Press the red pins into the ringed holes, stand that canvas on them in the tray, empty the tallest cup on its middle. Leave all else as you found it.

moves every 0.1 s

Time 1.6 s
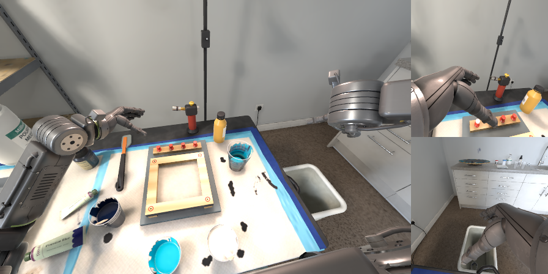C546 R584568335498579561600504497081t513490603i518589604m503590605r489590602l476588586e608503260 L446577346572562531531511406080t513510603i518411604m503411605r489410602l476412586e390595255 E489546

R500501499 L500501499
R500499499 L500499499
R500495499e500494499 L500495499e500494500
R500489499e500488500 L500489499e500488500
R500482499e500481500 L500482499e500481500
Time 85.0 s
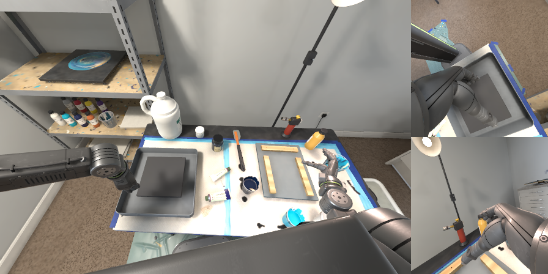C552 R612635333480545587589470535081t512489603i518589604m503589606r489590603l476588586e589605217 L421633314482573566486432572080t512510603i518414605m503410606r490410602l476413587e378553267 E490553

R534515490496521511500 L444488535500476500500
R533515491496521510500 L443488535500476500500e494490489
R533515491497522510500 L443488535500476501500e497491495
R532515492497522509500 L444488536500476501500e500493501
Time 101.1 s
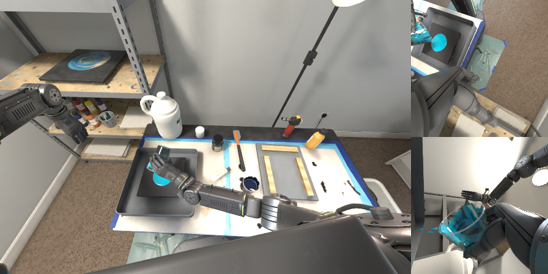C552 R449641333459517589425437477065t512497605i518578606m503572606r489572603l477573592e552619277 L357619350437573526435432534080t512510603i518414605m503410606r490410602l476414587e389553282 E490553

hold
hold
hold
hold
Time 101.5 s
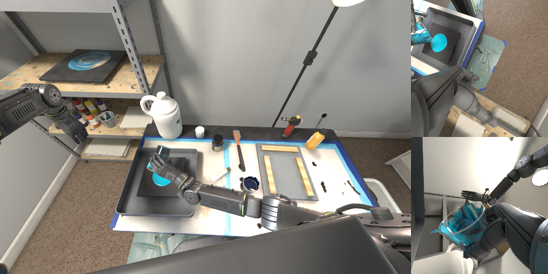C552 R449641333459517589425437477065t512497605i518578606m503572606r489572603l477573592e552619277 L357619350437573526435432534080t512510603i518414605m503410606r490410602l476414587e389553282 E490553

hold
hold
hold
hold
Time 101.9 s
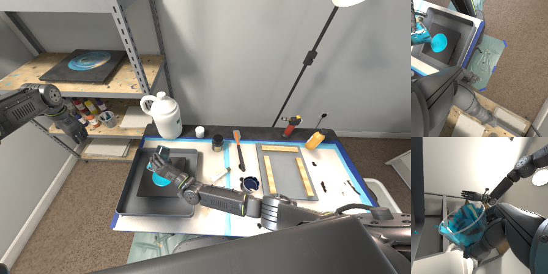C552 R449641333459517589425437477065t512497605i518578606m503572606r489572603l477573592e552619277 L357619350437573526435432534080t512510603i518414605m503410606r490410602l476414587e389553282 E490553

hold
hold
R501500501
hold
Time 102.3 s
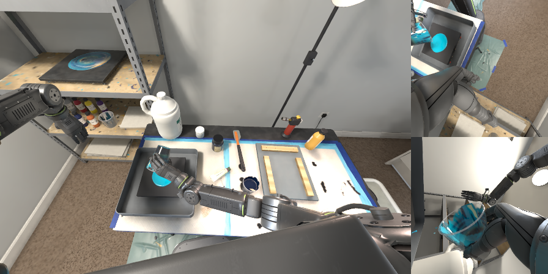C552 R449641333459517589425437477065t512497605i518578606m503572606r489572603l477573592e552619277 L357619350437573526435432534080t512510603i518414605m503410606r490410602l476414587e389553282 E490553

hold
hold
hold
hold
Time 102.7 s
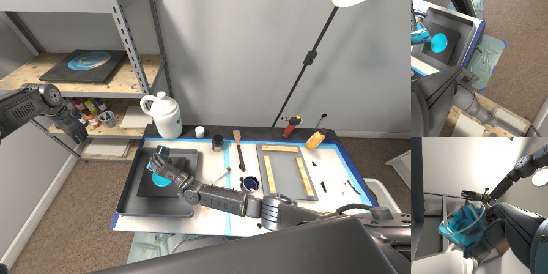C552 R449641333459517589425437477065t512497605i518578606m503572606r489572603l477573592e552619277 L357619350437573526435432534080t512510603i518414605m503410606r490410602l476414587e389553282 E490553

hold
hold
hold
hold
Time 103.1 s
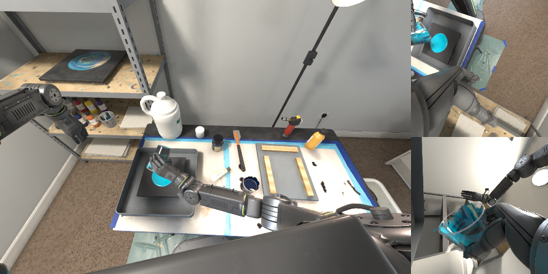C552 R449641333459517589425437477065t512497605i518578606m503572606r489572603l477573592e552619277 L357619350437573526435432534080t512510603i518414605m503410606r490410602l476414587e389553282 E490553

hold
hold
hold
hold
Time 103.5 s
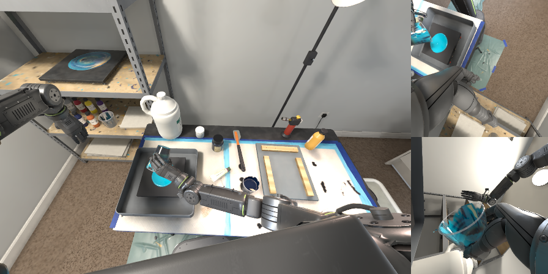C552 R449641333459517589425437477065t512497605i518578606m503572606r489572603l477573592e552619277 L357619350437573526435432534080t512510603i518414605m503410606r490410602l476414587e389553282 E490553

hold
hold
hold
hold
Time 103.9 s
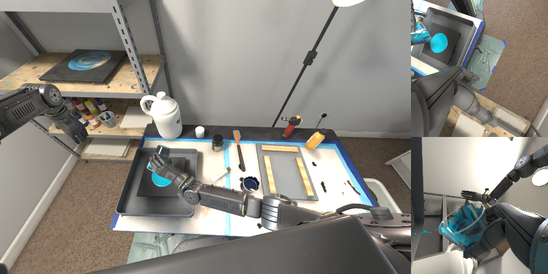C552 R449641333459517589425437477065t512497605i518578606m503572606r489572603l477573592e552619277 L357619350437573526435432534080t512510603i518414605m503410606r490410602l476414587e389553282 E490553

hold
hold
hold
hold
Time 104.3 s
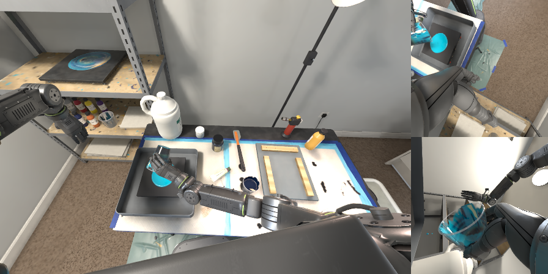C552 R449641333459517589425437477065t512497605i518578606m503572606r489572603l477573592e552619277 L357619350437573526435432534080t512510603i518414605m503410606r490410602l476414587e389553282 E490553

hold
hold
hold
hold
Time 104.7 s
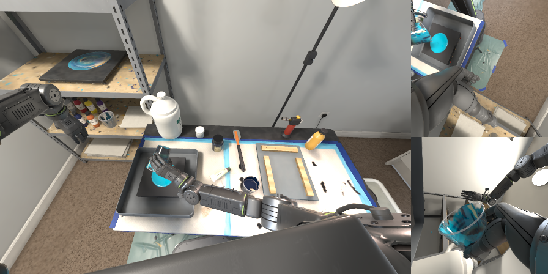C552 R449641333459517589425437477065t512497605i518578606m503572606r489572603l477573592e552619277 L357619350437573526435432534080t512510603i518414605m503410606r490410602l476414587e389553282 E490553

hold
hold
hold
hold
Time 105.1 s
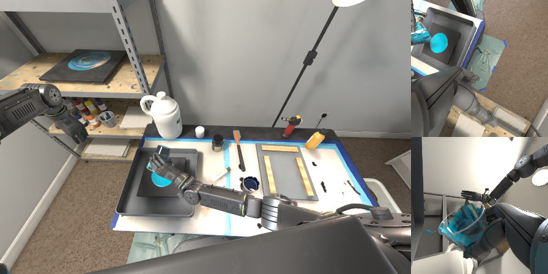C552 R449641333459517589425437477065t512497605i518578606m503572606r489572603l477573592e552619277 L357619350437573526435432534080t512510603i518414605m503410606r490410602l476414587e389553282 E490553

hold
hold
hold
hold
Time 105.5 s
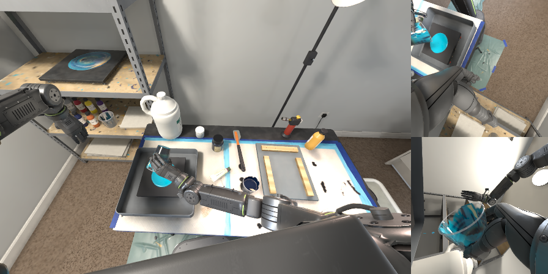C552 R449641333459517589425437477065t512497605i518578606m503572606r489572603l477573592e552619277 L357619350437573526435432534080t512510603i518414605m503410606r490410602l476414587e389553282 E490553

hold
hold
hold
hold
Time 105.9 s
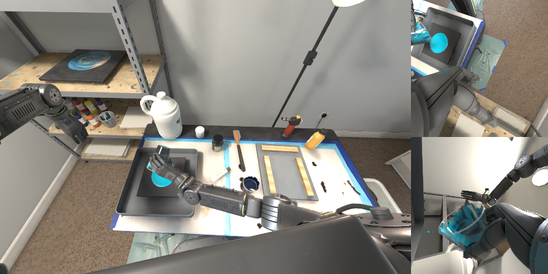C552 R449641333459517589425437477065t512497605i518578606m503572606r489572603l477573592e552619277 L357619350437573526435432534080t512510603i518414605m503410606r490410602l476414587e389553282 E490553

hold
hold
hold
hold
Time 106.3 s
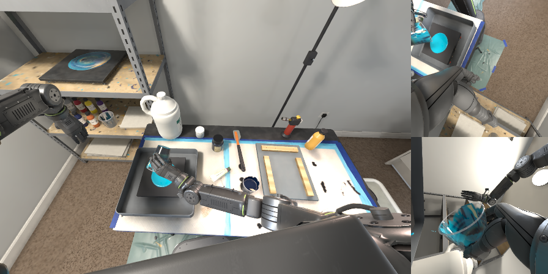C552 R449641333459517589425437477065t512497605i518578606m503572606r489572603l477573592e552619277 L357619350437573526435432534080t512510603i518414605m503410606r490410602l476414587e389553282 E490553

hold
hold
hold
hold
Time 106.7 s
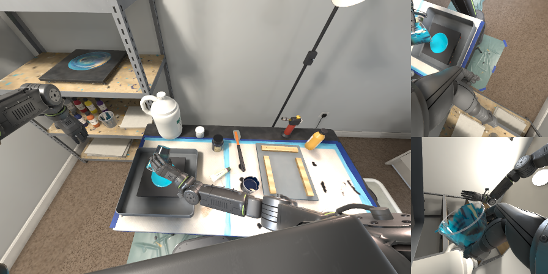C552 R449641333459517589425437477065t512497605i518578606m503572606r489572603l477573592e552619277 L357619350437573526435432534080t512510603i518414605m503410606r490410602l476414587e389553282 E490553

hold
hold
hold
R501504502497501502500
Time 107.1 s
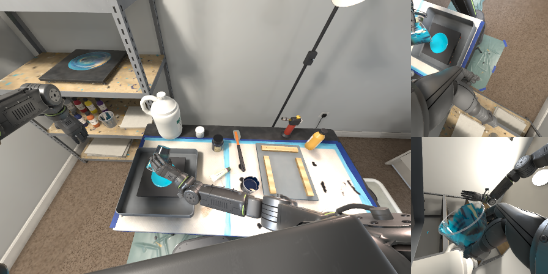C552 R449641333459517589425437478065t512497605i518578606m503572606r489572603l477573592e552619277 L357619350437573526435432534080t512510603i518414605m503410606r490410602l476414587e389553282 E490553

R502507504493502504500
R504510508488502506500
R506513511483503508500
R508515512480503510500
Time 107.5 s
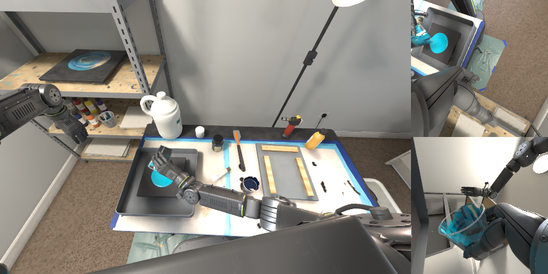C552 R451644335459527587430430489065t512497605i518578606m503572606r489572603l477573592e551620276 L357619350437573526435432534080t512510603i518414605m503410606r490410602l476414587e389553282 E490553

R508517513479504511500
R508516513479504511500
R508515513479504511500
R508514512479504511500
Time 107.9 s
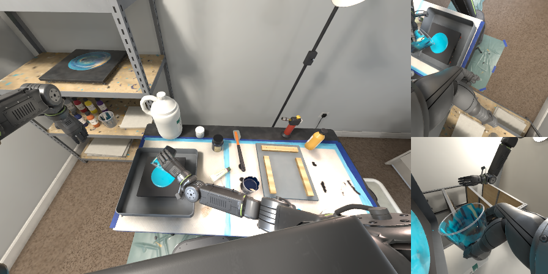C552 R453650339459542581439421510065t512497605i518578606m503572606r489572603l477573592e550620275 L357619350437573526435432534080t512510603i518414605m503410606r490410602l476414587e389553282 E490553

R508514511479504512500
R508512511479504512500
R508510511479504512500
R508505510479503512500
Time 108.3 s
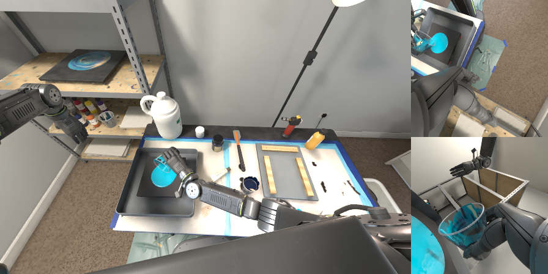C552 R455653342455555571451419532065t512497605i518578606m503572606r489572603l477573592e550620274 L357619350437573526435432534080t512510603i518414605m503410606r490410602l476414587e389553282 E490553

R508500509479504513500e503502494
R508495508479504513500
R508493507480504513500
R507493506480503513500
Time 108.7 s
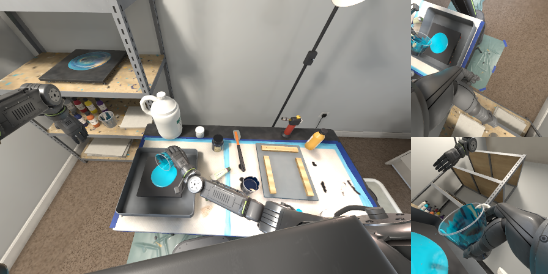C552 R457652343449563559464423553065t512497605i518578606m503572606r489572603l477573592e551621272 L357619350437573526435432534080t512510603i518414605m503410606r490410602l476414587e389553282 E490553

R507493506481504514500
R506494505480504514500
R506496504481504514500
R505497503481504514500
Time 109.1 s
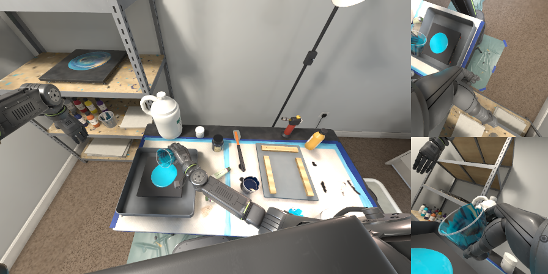C552 R459650344441567546479432570065t512497605i518578606m503572606r489572603l477573592e551622267 L357619350437573526435432534080t512510603i518414605m503410606r490410602l476414587e389553282 E490553

R505498502481504515500
R508499502481505515500
R514499503482506514500
R530499505486510512500
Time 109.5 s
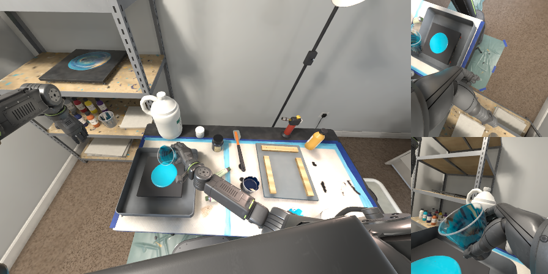C552 R462649344433565536493446584065t512497605i518578606m503572606r489572603l477573592e553622267 L357619350437573526435432534080t512510603i518414605m503410606r490410602l476414587e389553282 E490553

R547497506490514510500
R561497508494518507500
R568497508497519506500
R570498508498520505500e522501467
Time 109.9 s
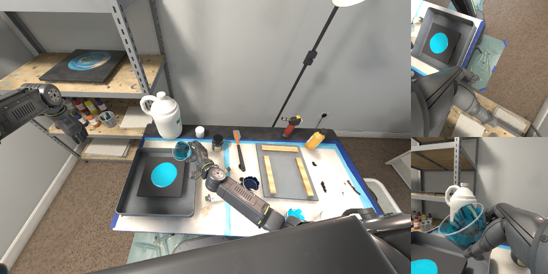C552 R481647347435562544514453587065t512497605i518578606m503572606r489572603l477573592e562623261 L357619350437573526435432534080t512510603i518414605m503410606r490410602l476414587e389553282 E490553

R570498508499520505500e518500465
R571498507500520506500
R571498505501520507500
R571499504501521507500
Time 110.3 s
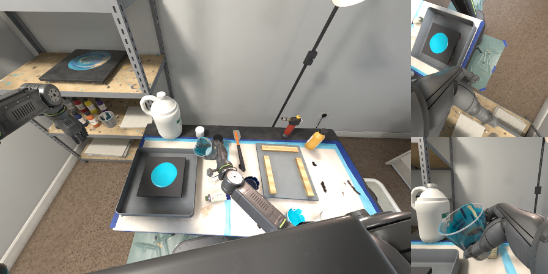C552 R504646349442558557537456582065t512497605i518578606m503572606r489572603l477573592e569622250 L357619350437573526435432534080t512510603i518414605m503410606r490410602l476414587e389553282 E490553

R571499503501521507500
R571500502501521507500
R571500502501520507500
R571500501501520507500e504496475
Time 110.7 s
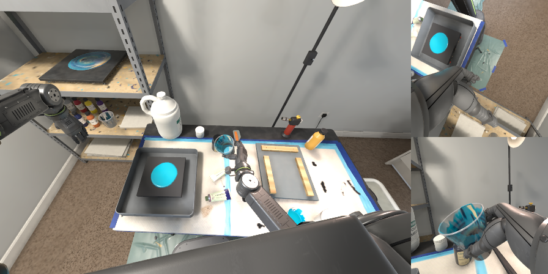C552 R527645350452553570558459571065t512497605i518578606m503572606r489572603l477573592e573620241 L357619350437573526435432534080t512510603i518414605m503410606r490410602l476414587e389553282 E490553

R571501500501521506500
R571502499501521507500
R570502498501521507500
R570502498501521507500
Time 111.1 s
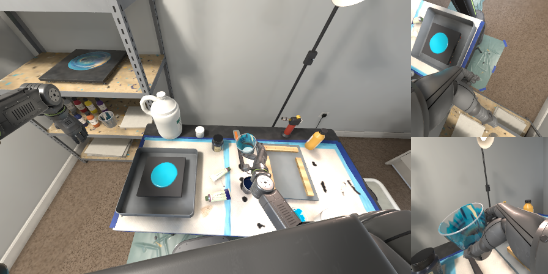C552 R551644350464549580575464555065t512497605i518578606m503572606r489572603l477573592e574619235 L357619350437573526435432534080t512510603i518414605m503410606r490410602l476414587e389553282 E490553

R571503497501521507500
R571504497501521506500
R571504496501521506500
R570505496501521507500
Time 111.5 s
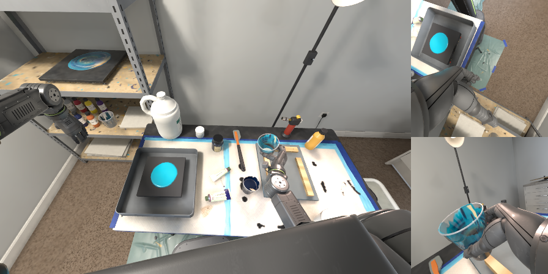C552 R574644349480546587588470536065t512497605i518578606m503572606r489572603l477573592e576618232 L357619350437573526435432534080t512510603i518414605m503410606r490410602l476414587e389553282 E490553

R570506495500521507500
R570506494500521507500
R570506494500520507500
R570507494501520507500
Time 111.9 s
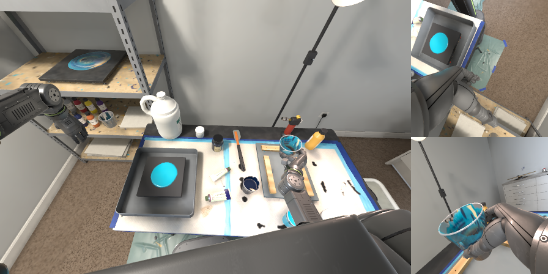C552 R597645347496544590596478515065t512497605i518578606m503572606r489572603l477573592e578617232 L357619350437573526435432534080t512510603i518414605m503410606r490410602l476414587e389553282 E490553

R570508494501521507500
R570508493500521507500
R570508493500521507500
R570509492500521507500
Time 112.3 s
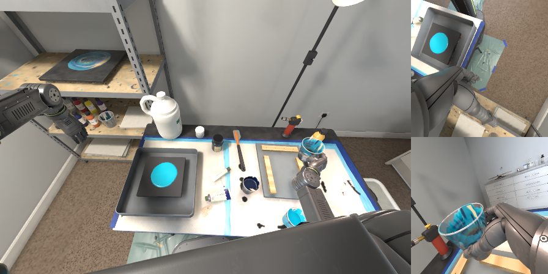C552 R621647344513544589599486492065t512497605i518578606m503572606r489572603l477573592e580617236 L357619350437573526435432534080t512510603i518414605m503410606r490410602l476414587e389553282 E490553

R570510492500521507500
R570510492500521507500
R568511492500520507500
R563517493500518506500
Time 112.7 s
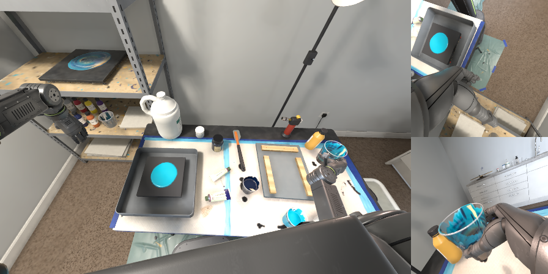C552 R643650342529545585595494471065t512497605i518578606m503572606r489572603l477573592e584616243 L357619350437573526435432534080t512510603i518414605m503410606r490410602l476414587e389553282 E490553

R554525493500516505500
R538536496500511504500
R521544498500507502500
R508542499
